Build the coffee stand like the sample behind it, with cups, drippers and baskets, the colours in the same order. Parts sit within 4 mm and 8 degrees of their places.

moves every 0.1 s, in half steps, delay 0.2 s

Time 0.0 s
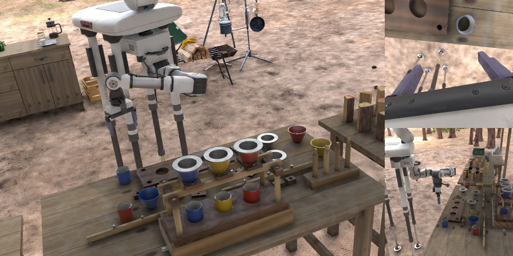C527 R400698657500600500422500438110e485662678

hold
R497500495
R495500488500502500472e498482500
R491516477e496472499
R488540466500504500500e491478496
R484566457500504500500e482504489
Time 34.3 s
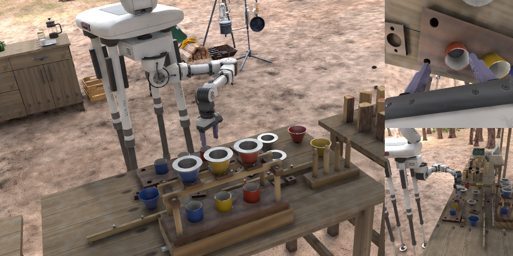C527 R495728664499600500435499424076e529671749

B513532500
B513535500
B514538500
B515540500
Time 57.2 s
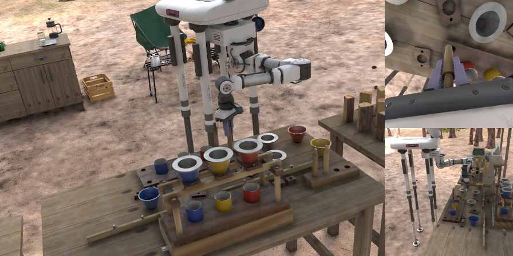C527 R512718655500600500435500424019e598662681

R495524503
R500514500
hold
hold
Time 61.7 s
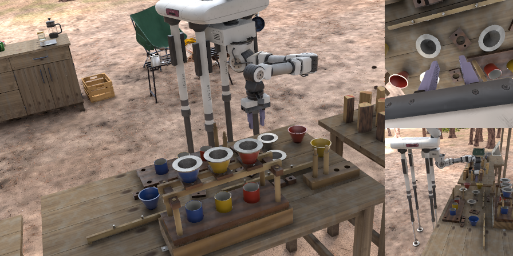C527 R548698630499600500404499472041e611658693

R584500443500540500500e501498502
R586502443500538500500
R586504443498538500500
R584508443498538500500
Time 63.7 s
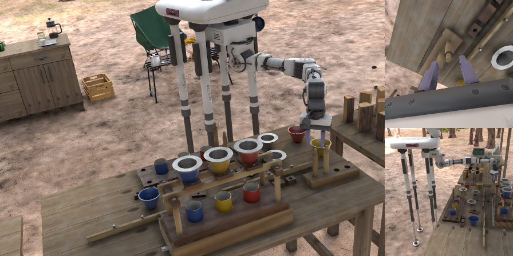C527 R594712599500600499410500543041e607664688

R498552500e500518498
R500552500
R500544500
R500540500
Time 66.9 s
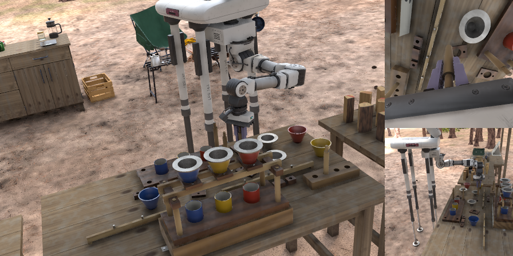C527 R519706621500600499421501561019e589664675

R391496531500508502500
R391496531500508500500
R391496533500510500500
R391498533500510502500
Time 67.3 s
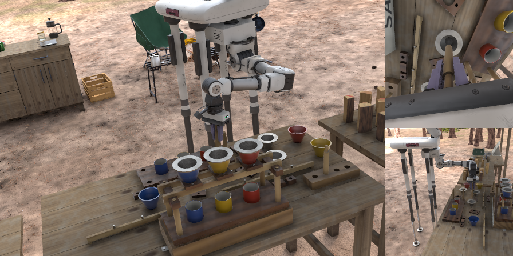C527 R496705628500600500425500566019e574665668

R391500531500508502500
R391500531500508500500
R391500531500510500500
R391502531500510500500
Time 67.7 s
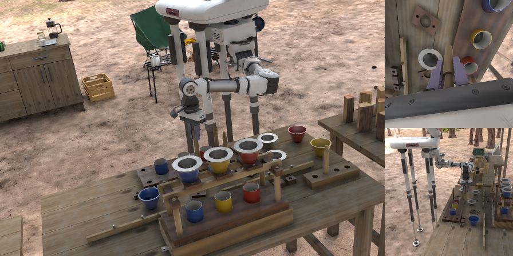C527 R472705635500600500430500571019e556664664

R391504531500510502500
R391508533498508501500
R391510533498508500500
R391510531500510500500
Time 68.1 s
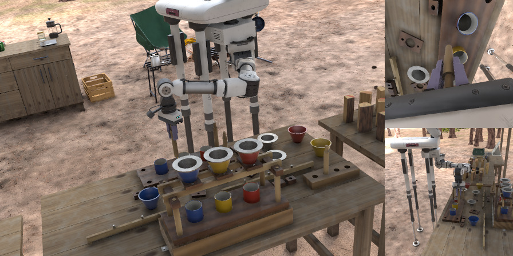C527 R449706641500600500435500576019e535664663

R393512531500510502500
R398520530500508502500
R406526528500508500500
R422532522498506500500
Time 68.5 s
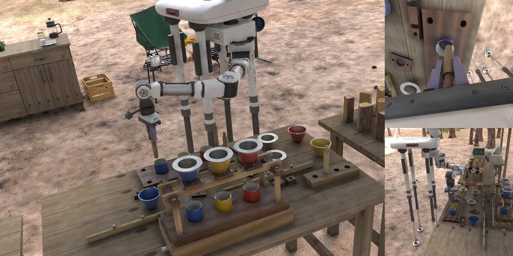C527 R426709648500600500440500580019e513665668

R442538517498504501500
R469548509500502502500
R491550502
R500542498
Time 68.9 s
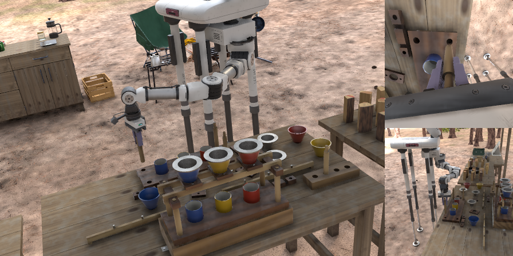C527 R413717652500600500443500582019e500668674

R500528498e507476496
R500514500
hold
hold
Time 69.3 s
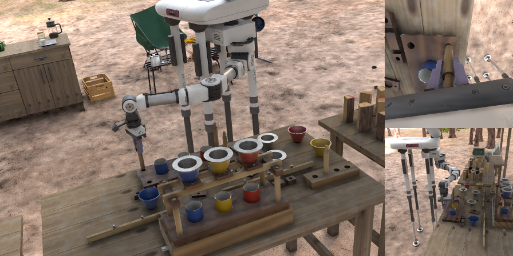C527 R413724652500600500443500582019e501667674

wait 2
R500502498
R499506496
R499510498
R500510500
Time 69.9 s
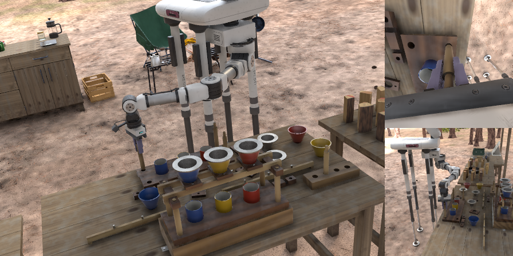C527 R413724652500600500443500582019e501667674

R500510500
R500510500
R500510500
R500510500
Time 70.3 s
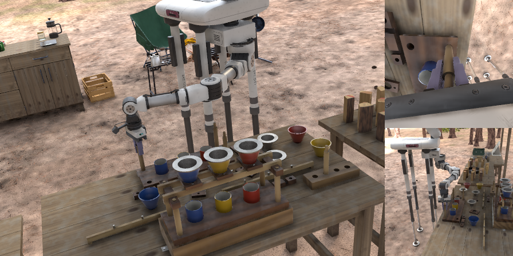C527 R413727651499600500443500582019e501668674

R500510500
R500510500
R500510500
R500510500
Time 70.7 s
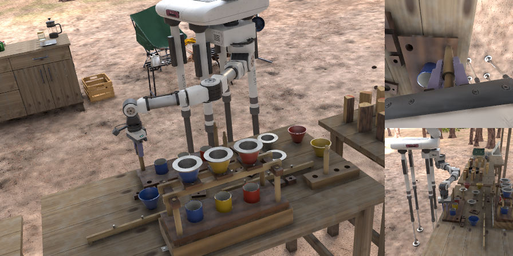C527 R413729651500600500443500582019e501670674

hold
hold
R500502500502500500519
hold
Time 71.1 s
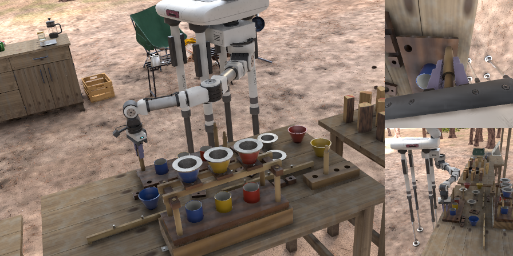C527 R413730651500600500443500582019e501670674

hold
hold
R500498500
R500488500
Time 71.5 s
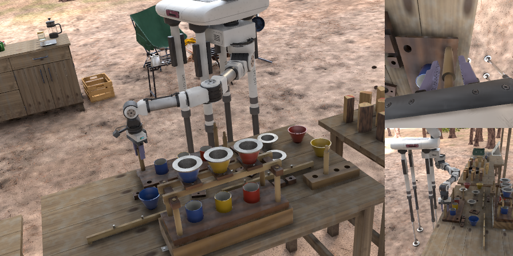C527 R413730651499600501443499582038e501670674

R500472500
R500450500
R500434500
R500426498e500456502
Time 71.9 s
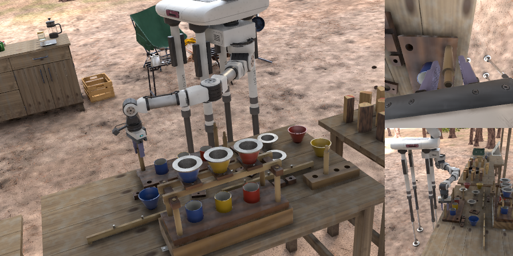C527 R413725651499600501443499582038e501668674

R502428499
R518438494500502500500
R537452491
R566466483500502500500
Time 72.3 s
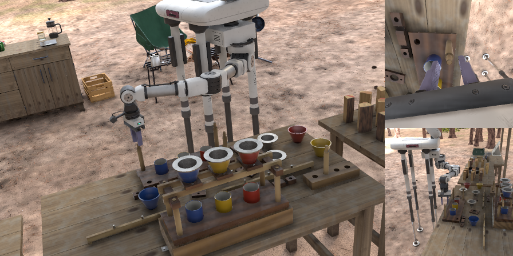C527 R414710651499600501444499583038e502660674

R586474478500504500500
R601478474e597486466
R606482473500504500503
R608486471500504500500
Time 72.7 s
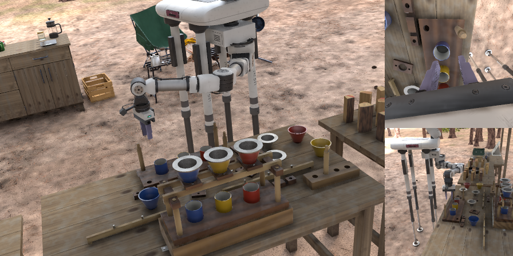C527 R432703647499600500445499584038e519657667

R608490471502504499500
R608490473502504499500e597496493
R608492473500504498500
R608492473500504500500
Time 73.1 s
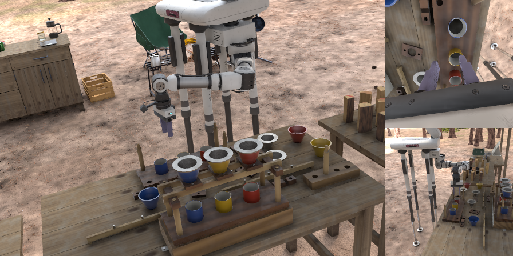C527 R455701641499600500448499585041e541657664

R608494471502504500500
R608496471502504499500e593500515
R608496473500504498500
R608494473500504500500
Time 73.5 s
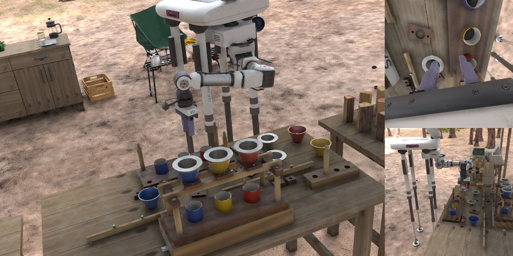C527 R478699635499600501451499587041e562657665

R608496473500504500500
R610498472500504498500
R608498471500506498500e572496532
R608500471e571474538
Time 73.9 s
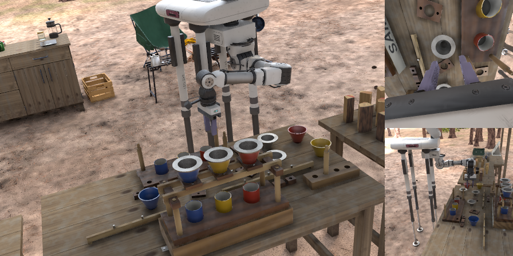C527 R501698629499600500453499588041e579659671

R610500474500504500500e568470542
R610500474500504500500
R608500471500504500500
R608502471500504500500
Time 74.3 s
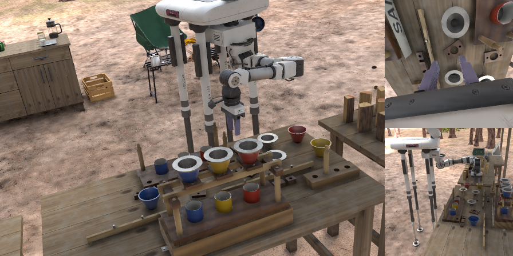C527 R525698623499600501456499590041e594655679

R608502473500504498500e545502536
R608504473500504498500e537500532
R608504473500504500500e531502526
R608506473500504500500e529506526
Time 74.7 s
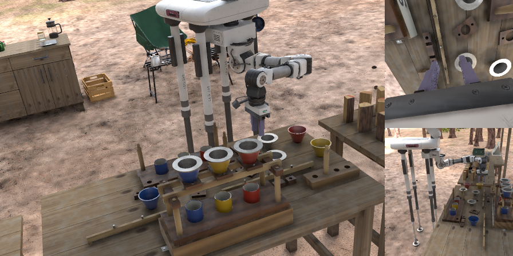C527 R548699617499600501459499591041e603656686

R610506474500504500500e524506520
R610508474500504498500e518502517
R608510473500504498500e513500514
R608512471498504500500
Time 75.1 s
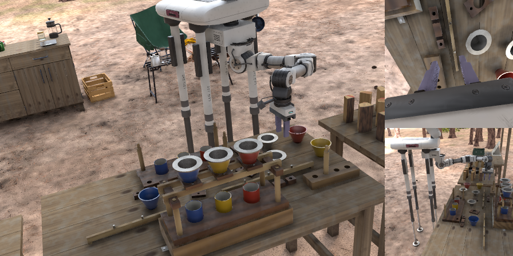C527 R571700611499600501462498593041e609658691

R606512473498504500500
R596516477500504500500
R586518478500504498500
R570520482
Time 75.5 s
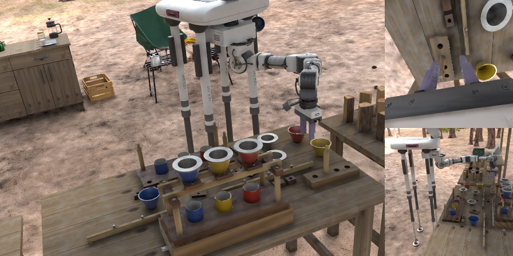C527 R594703605498600501465498594041e610659692

R553522486
R533520492498502500500
R518518494e501500502
R507510498e501498502
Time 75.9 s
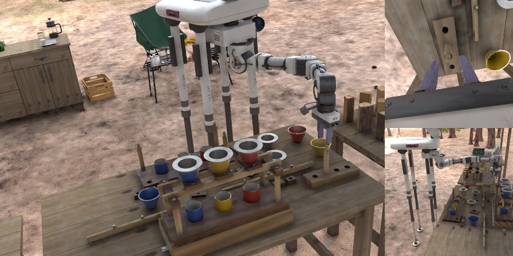C527 R606707602499600501467499594041e609661691

hold
hold
R500506500
R501514502
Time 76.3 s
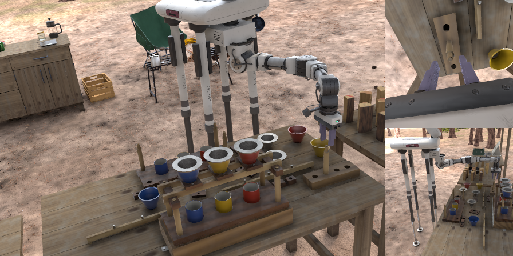C527 R606709602499600501467499594041e609661691

R501526504499500498500
R499534504
R500542502
R500546500
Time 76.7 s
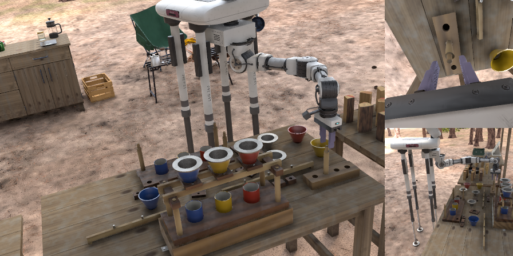C527 R607714603500600500467500594041e611664692

R500548500
R502548500e501520502
R500544500e501518504
R500536500e500518502
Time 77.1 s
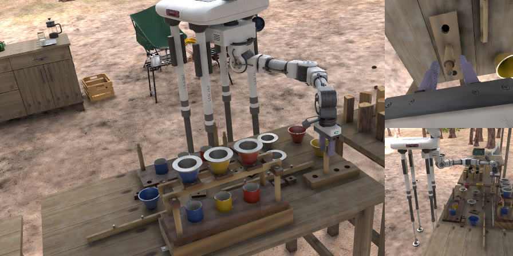C527 R607724603500600500467500594041e611669693

R500526500e500508500
R500518500500500500469e500504500
R500508500e500506500
R500502500
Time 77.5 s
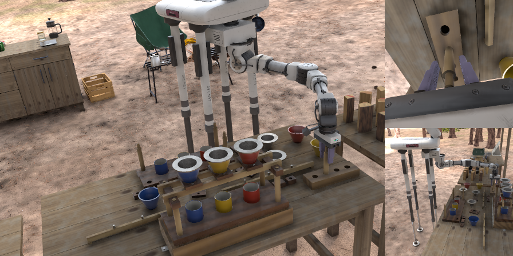C527 R607730603500600500467500594041e611671693

hold
hold
hold
R500490500
